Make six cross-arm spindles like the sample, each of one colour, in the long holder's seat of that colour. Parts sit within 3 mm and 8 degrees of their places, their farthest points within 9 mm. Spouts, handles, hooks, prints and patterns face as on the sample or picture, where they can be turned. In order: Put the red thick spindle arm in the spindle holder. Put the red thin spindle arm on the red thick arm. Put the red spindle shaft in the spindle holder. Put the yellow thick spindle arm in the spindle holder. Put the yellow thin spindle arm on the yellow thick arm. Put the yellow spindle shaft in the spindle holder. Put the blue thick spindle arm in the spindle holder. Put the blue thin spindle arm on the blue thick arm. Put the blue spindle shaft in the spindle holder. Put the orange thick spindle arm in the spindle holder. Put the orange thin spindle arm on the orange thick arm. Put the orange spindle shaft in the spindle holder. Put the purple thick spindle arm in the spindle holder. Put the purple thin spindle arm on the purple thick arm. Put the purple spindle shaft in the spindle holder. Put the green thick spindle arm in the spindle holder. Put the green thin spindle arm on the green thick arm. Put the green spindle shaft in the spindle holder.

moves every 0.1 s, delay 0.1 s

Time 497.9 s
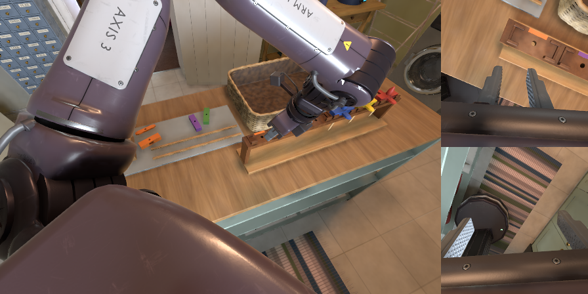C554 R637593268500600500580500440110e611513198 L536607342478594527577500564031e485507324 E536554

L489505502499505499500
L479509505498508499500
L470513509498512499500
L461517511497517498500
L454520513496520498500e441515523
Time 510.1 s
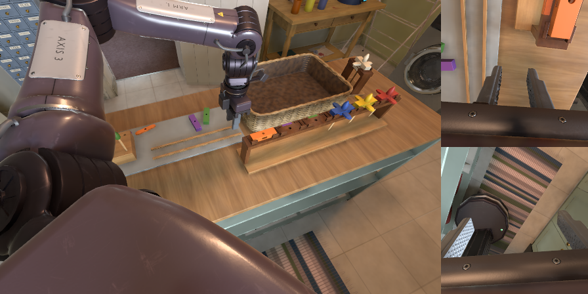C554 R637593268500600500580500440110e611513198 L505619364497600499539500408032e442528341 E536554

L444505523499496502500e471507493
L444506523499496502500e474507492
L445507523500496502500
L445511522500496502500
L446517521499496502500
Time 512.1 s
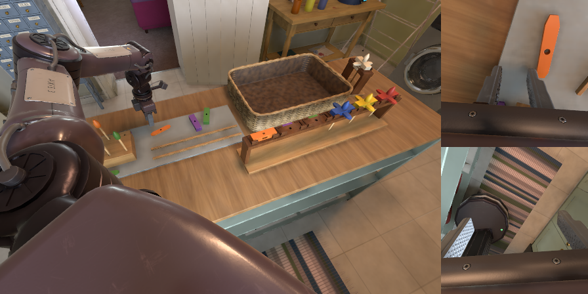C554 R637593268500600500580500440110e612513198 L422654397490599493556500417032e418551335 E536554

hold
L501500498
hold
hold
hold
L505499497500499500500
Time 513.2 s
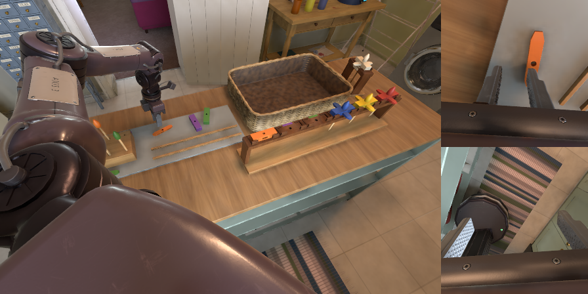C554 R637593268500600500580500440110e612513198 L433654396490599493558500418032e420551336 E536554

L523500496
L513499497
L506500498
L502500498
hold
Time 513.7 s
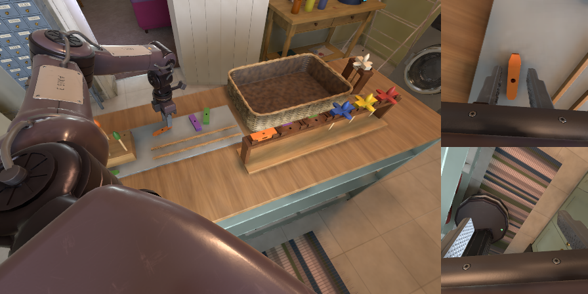C554 R637593268500600500580500440110e612513198 L441654396490599493559501419032e423551338 E536554

hold
hold
hold
L499500498
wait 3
L500503498
L500507498
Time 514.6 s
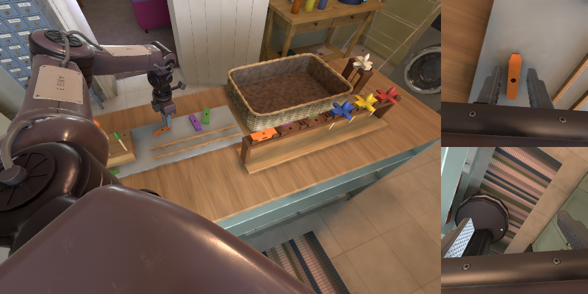C554 R637593268500600500580500440110e612513198 L441654396490599493559500419032e423551338 E536554

L499511497
L499513497
L499512497
L499509497500500500500
L499505498
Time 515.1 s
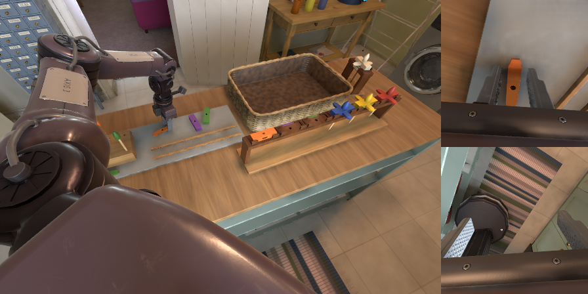C554 R637593268500600500580500440110e612513198 L441659395490599493559500419032e425553339 E536554

L500501498
L501499498500500500500
L500499498500500500468
L500500498
hold
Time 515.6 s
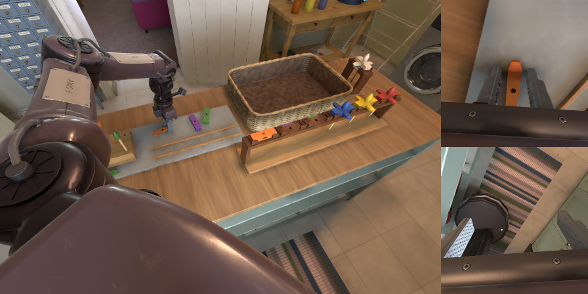C554 R637593268500600500580500440110e612513198 L440661395490599493559500419032e425554339 E536554

hold
hold
hold
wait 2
L501494499
L503488499500499500500
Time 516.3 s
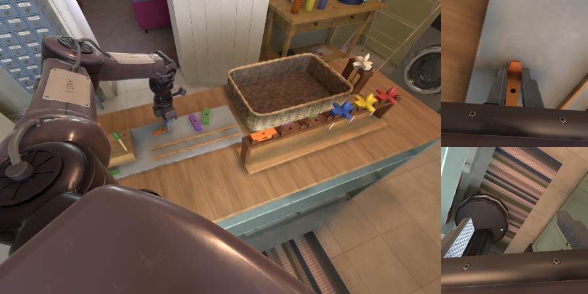C554 R637593268500600500580500440110e612513198 L441661395490599493559500419017e425554339 E536554

L510484497500496500500
L519482495501492499500
L532481492501487499500
L542482489501482499500
L551482488501478499500
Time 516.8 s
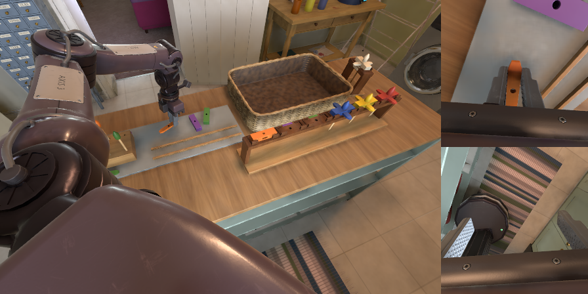C554 R637593268500600500580500440110e612513198 L452651394493599493571500429017e425551339 E536554

L555481487501476499500
L557480487502476499500e522492509
L556480487502476499500e525488509
L556479488502475499500e528487509
L555480488502475499500e533488508
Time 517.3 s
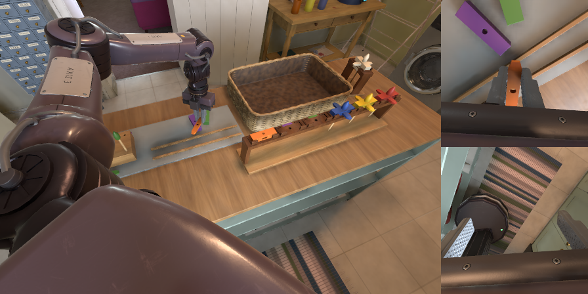C554 R637593268500600500580500440110e611513198 L481641388498600494594500467017e432547342 E536554

L556480488502476499500e537486507
L555480487502476500500e538486505
L554479488503476500500e541485503
L552481488503476500500e543490502
L545484489502479500500e540489499
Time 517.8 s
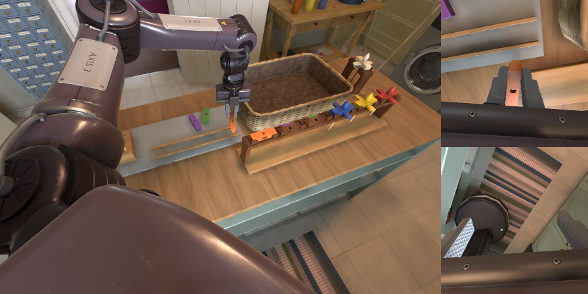C554 R637593268500600500580500440110e611513198 L512629382500600498599500512017e449539344 E536554

L536488491501484500500e536490497
L524491494501489500500e526495497
L514494495501493500500e520501499
L506497497
L501500498500499500500
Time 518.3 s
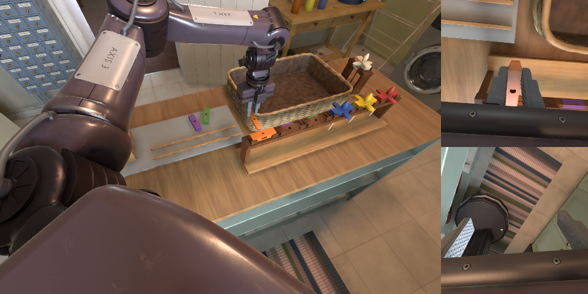C554 R637593268500600500580500440110e611513198 L527624379500600500594500535017e463535344 E536554

hold
hold
L500500498502500501500
L500500498505501502500
L499500497506501502500
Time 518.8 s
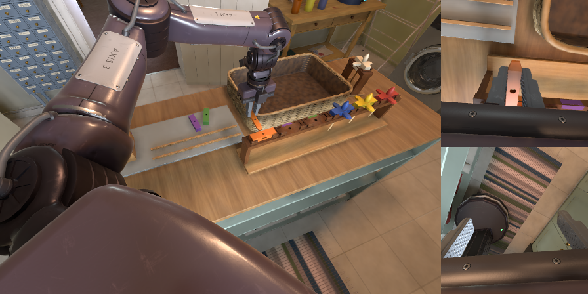C554 R637593268500600500580500440110e611513198 L527624379499600502593500535017e464535343 E536554

L500500496505500502500
L501501494503500501500
L502501492
L502501491
L502502491
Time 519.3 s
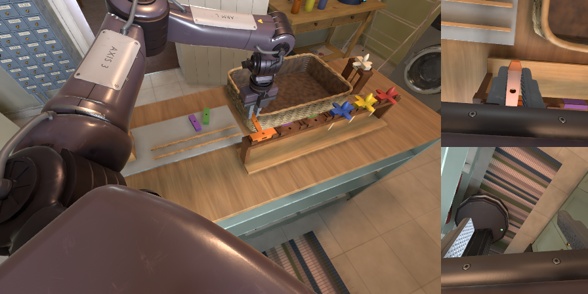C554 R637593268500600500580500440110e611513198 L527624377497600508594500535017e463535343 E536554

L501502492
L500502494
L502501496
L504501497
L502501496
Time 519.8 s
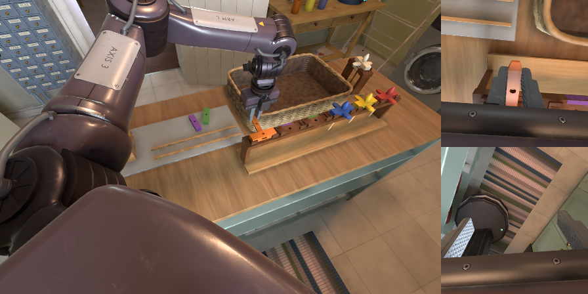C554 R637593268500600500580500440110e611513198 L528625375497600508594500535017e463535343 E536554

L498502495498500500500e504498499
L499505496492500497500e505498499
L501506497489500496500e506501499
L502504498492500497500e507504500
hold
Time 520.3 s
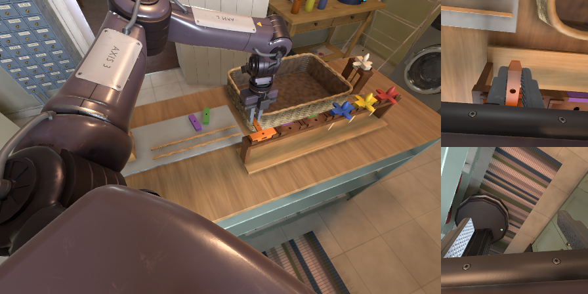C554 R637593268500600500580500440110e611513198 L529627374501600496594500535017e464534343 E536554

hold
hold
hold
hold
L501502494497500499500
L502503490495500498500
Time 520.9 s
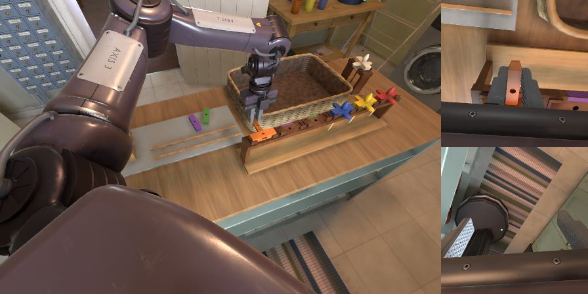C554 R637593268500600500580500440110e611513198 L529627374502600495594500535017e464535343 E536554

L505503483495500498500
L507501478
L506501479
L505500484
L502500491
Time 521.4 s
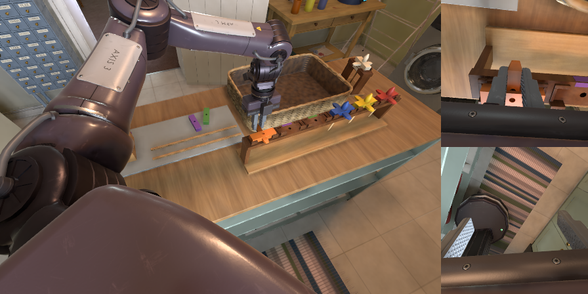C554 R637593268500600500580500440110e611513198 L531628366504599489594500535017e463536344 E536554

hold
L500501498
hold
L500500498
hold
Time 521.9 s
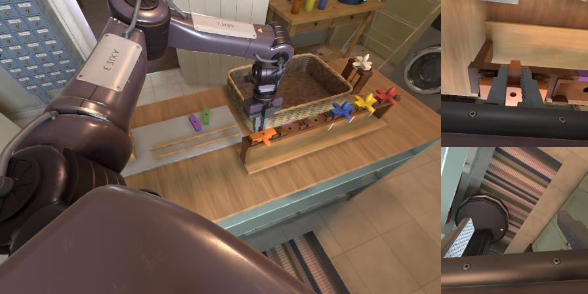C554 R637593268500600500580500440110e611513198 L532628364504599489594500535017e463537344 E536554

L500500498500500500510
L500500498500500500509
hold
hold
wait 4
L499495499
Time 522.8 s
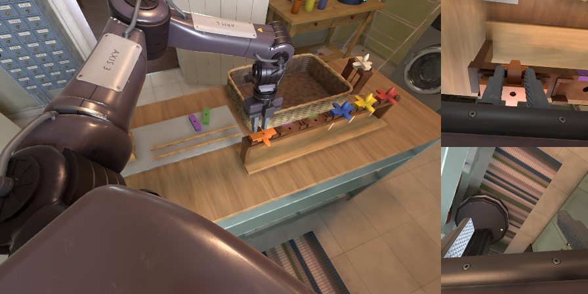C554 R637593268500600500580500440110e611513198 L532628364504599489594500535026e463537344 E536554

L498489501
L493486504502503500500
L486487507504507501507
L475492512507513502500
L466497518510519503500
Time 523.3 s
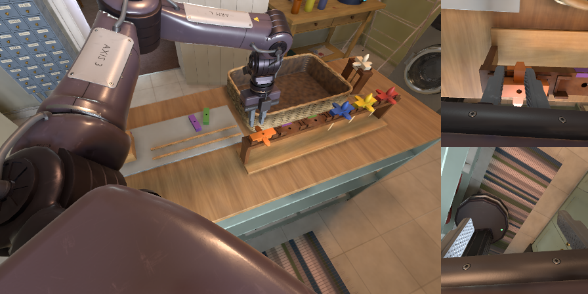C554 R637593268500600500580500440110e611513198 L528622367503600493596499527026e460533343 E536554

L456500523513525502500e470490497
L449500526516528501500e456491494
L446498524516528499500
L445498521514527498500e435513486
L444498516512523497500e432527480
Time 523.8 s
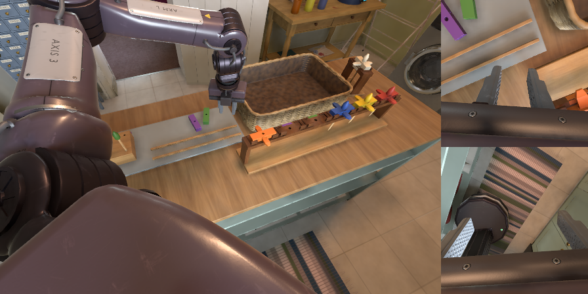C554 R637593268500600500580500440110e611513198 L502621380504598518598500479033e438529340 E536554

L443497511510518497500e433533472
L442497504508514498500e440532465
L441497499506510499500
L442497494503506499500
L441497490502502499500
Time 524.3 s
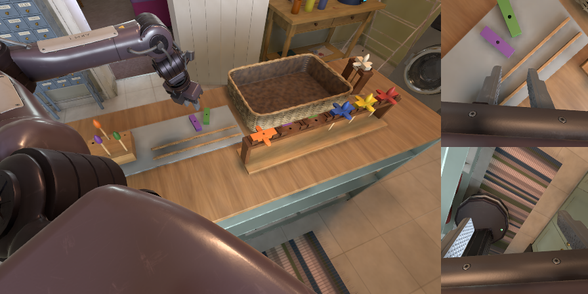C554 R637593268500600500580500440110e612513198 L471619385516594531588501453033e402547323 E536554

L441498488e473526458
L441498487500500500500e478512460
L441498487500500500500e481498461
L441497488e484489463
L441496488e487483464
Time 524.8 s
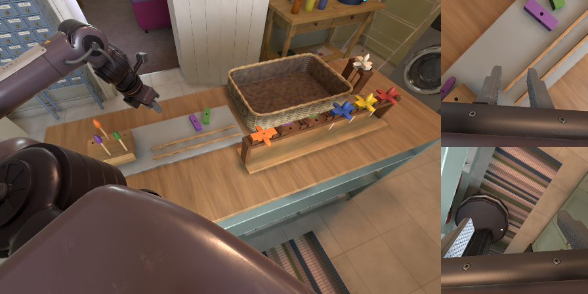C554 R637593268500600500580500440110e612513198 L438618379517593532588500452033e386558298 E536554

L441496488501500500500e490478467
L441496488e493481471
L441497488e496481476
L445497489501500500500
L450497490
